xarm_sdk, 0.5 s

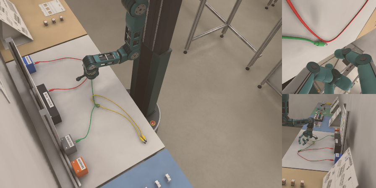R 260 -153 926, -43 -62 -66, -37 -54 75, 32, tips 0 30 107, 19 11 153, -19 11 152. Base. Camera 801 755 2256, -42 -35 -84, -75 65 10
arm.set_servo_cartesian([259.6, -153.4, 926.1, 131.0, 0.2, -34.5])
arm.set_gripper_position(186)
arm.move_thumb(0.0, 29.9, 106.7)
arm.move_index(18.6, 10.7, 153.0)
arm.move_middle(-19.2, 11.1, 152.3)
base.move(0.0, 0.0, 0.0)

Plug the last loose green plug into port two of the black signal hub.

arm.set_servo_cartesian([246.3, -169.3, 899.4, 130.9, 0.0, -39.7])
arm.set_gripper_position(182)
arm.move_index(18.5, 10.7, 153.0)
arm.move_middle(-19.7, 11.5, 152.2)
